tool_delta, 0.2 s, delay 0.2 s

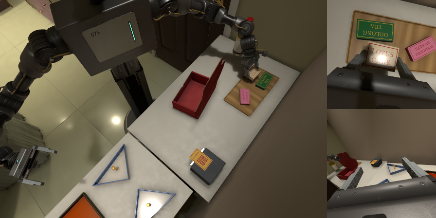R -530 679 115, 98 7 -18, -19 5 -98, 110. L 474 975 733, 33 88 -35, -73 0 -69, 81. Base. Camera 1005, -9 89 45, 99 10 0

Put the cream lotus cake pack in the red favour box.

R500500500 L455537461491496518497 B500500500
